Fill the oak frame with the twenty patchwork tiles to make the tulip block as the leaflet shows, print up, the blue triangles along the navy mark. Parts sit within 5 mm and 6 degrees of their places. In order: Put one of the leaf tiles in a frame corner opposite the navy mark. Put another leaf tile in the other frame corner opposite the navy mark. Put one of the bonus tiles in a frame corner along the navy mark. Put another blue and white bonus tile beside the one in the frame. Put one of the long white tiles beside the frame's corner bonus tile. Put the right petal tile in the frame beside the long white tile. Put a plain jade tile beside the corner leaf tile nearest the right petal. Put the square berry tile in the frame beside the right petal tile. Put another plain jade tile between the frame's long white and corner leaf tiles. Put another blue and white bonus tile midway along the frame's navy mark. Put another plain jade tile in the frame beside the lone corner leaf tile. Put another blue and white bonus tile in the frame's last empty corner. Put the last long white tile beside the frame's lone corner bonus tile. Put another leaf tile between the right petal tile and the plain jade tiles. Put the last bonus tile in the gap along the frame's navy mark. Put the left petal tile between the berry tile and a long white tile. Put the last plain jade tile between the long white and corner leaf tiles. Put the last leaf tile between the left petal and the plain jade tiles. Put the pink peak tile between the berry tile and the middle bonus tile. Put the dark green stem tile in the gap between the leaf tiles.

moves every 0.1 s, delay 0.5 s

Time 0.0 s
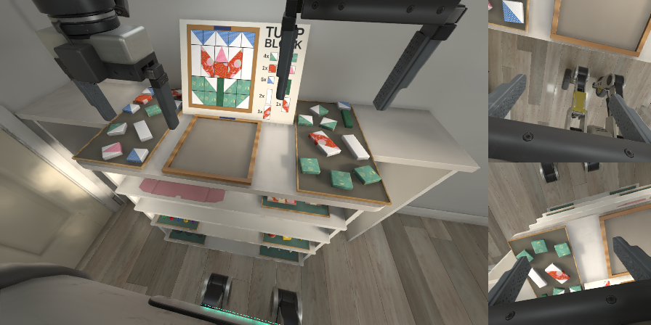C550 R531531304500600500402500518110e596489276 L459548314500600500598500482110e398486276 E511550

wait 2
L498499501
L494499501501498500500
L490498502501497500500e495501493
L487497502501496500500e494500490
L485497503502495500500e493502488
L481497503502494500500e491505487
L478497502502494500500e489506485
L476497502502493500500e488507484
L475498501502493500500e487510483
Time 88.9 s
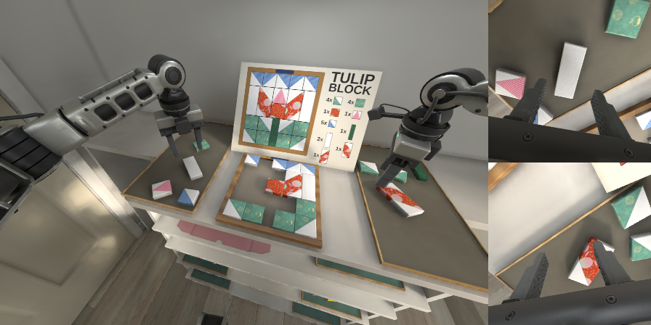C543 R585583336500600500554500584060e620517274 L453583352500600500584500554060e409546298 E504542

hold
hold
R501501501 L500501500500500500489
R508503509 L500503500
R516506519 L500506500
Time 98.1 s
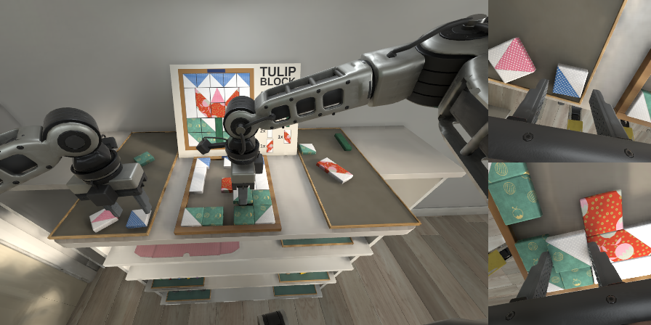C543 R502594324500600500494500600048e570516317 L438592309500600499599500515056e387548260 E489542

R502506500 L500505500
L500503500500500500500
R501501500
L500500500
hold
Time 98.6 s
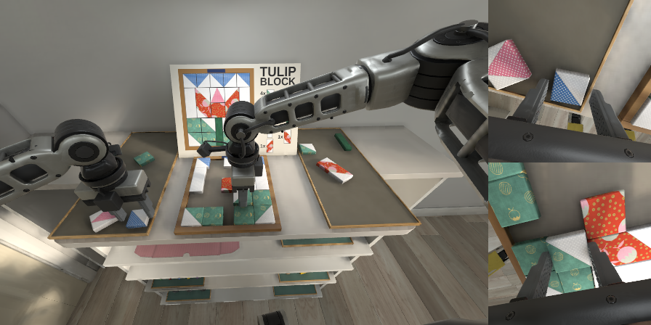C543 R502597324500600500494500600048e570517318 L438598309500600499599500515056e387550259 E489542

hold
hold
R500500500500500500513 L500500500500500500475
hold
hold
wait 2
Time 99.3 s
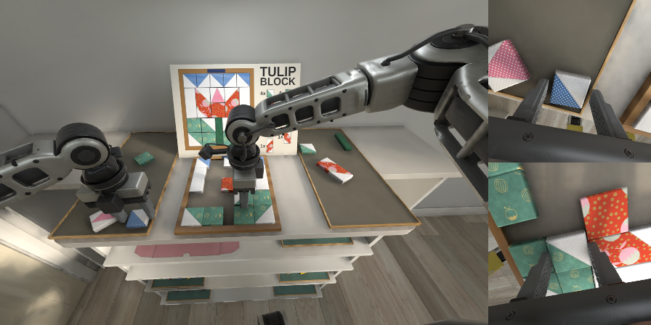C543 R503598324500600500494500600048e570518318 L438599309500600500599500515056e387551259 E489542

hold
R500496500 L500495500
R500490500 L500485500
R506484503500502500500 L503480504500504500500
R517482507500507500500 L510481512500511500500
R531484512500513500500 L518486521500520500500
R544487517500518500500e538492486 L526489530500528500500e524492534
R552492520499522500500 L531493537500534500500
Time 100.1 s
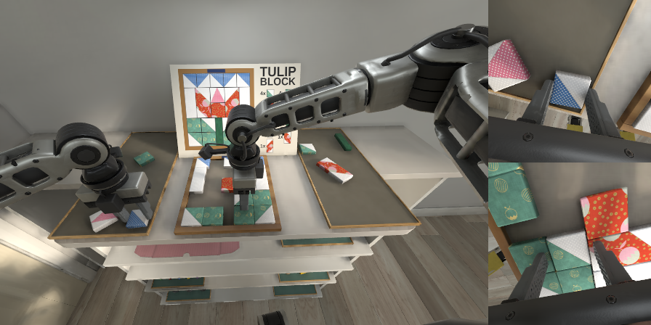C543 R503597324500600500494500600061e570518318 L438598309500600500599500515043e387551259 E489542

R557497522499524500500 L534496540501538500500
R559500523500525499500 L534499541501539500500
R559500523500525499500 L535500541501539500500
R559500524500525500500e532505478 L535501541501539500500
R560500524500524500500e527505479 L535501541501539500500
